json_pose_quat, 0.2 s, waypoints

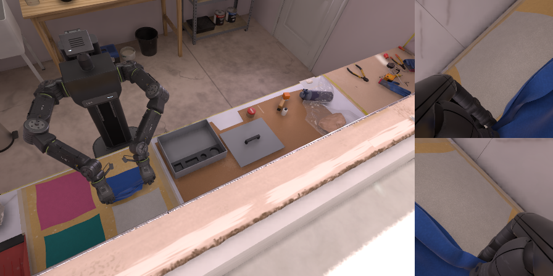R 695 -104 54, 1 3 -100, 99 11 2, 0, tips 11 32 106, 14 43 105, 2 42 107, -11 38 102, -23 40 92. L 680 70 54, 1 -3 -100, -100 1 -1, 0, tips 13 -29 105, 18 -41 105, 2 -41 106, -10 -39 102, -24 -39 92. Base. Camera 1249 38 1248, -47 31 -83, 45 89 7
{"right": {"position": [0.695, -0.104, 0.054], "rotation": [0.005, -0.668, -0.744, -0.017], "gripper": 0.000, "thumb": [0.011, 0.032, 0.106], "index": [0.014, 0.043, 0.105], "middle": [0.002, 0.042, 0.107], "ring": [-0.011, 0.038, 0.102], "little": [-0.023, 0.040, 0.092]}, "left": {"position": [0.680, 0.070, 0.054], "rotation": [0.008, 0.705, -0.709, 0.017], "gripper": 0.000, "thumb": [0.013, -0.029, 0.105], "index": [0.018, -0.041, 0.105], "middle": [0.002, -0.041, 0.106], "ring": [-0.010, -0.039, 0.102], "little": [-0.024, -0.039, 0.092]}, "base": [0.000, 0.000, 0.000]}

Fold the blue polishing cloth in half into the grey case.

{"right": {"position": [0.693, -0.103, 0.065], "rotation": [0.006, -0.671, -0.741, -0.017], "thumb": [0.014, 0.054, 0.098], "index": [0.016, 0.031, 0.101], "middle": [0.004, 0.034, 0.103]}, "left": {"position": [0.681, 0.072, 0.064], "rotation": [0.008, 0.704, -0.710, 0.017], "thumb": [0.019, -0.071, 0.079], "index": [0.015, -0.017, 0.091], "middle": [0.005, -0.027, 0.098]}}
